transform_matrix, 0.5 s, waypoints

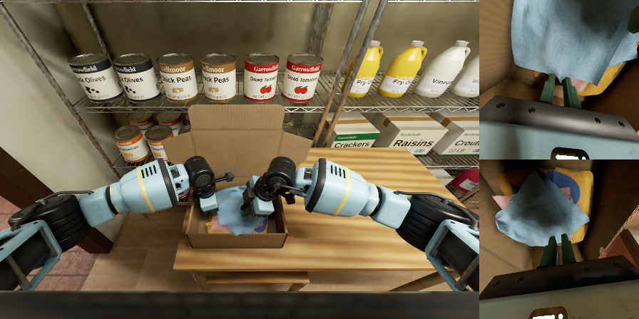R 422 -17 901, 5 41 -91, -99 -13 -11, 11. L 455 93 851, 3 -10 -99, -97 -26 0, 18. Base. Head 0 44. Camera 104 0 1440, 72 0 -69, 0 -100 0
right matrix: 0.161 -0.986 0.049 0.422 -0.903 -0.127 0.411 -0.017 -0.399 -0.110 -0.910 0.901; gripper: 0.011
left matrix: 0.253 -0.967 0.032 0.455 -0.961 -0.255 -0.102 0.093 0.107 -0.005 -0.994 0.851; gripper: 0.018
base: 0.000 0.000 0.000
head: 0.001 0.768

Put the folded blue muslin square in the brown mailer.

right matrix: 0.160 -0.986 0.050 0.422 -0.904 -0.126 0.410 -0.017 -0.397 -0.111 -0.911 0.901
left matrix: 0.252 -0.967 0.034 0.455 -0.962 -0.254 -0.104 0.093 0.109 -0.006 -0.994 0.851; gripper: 0.009
head: 0.001 0.767
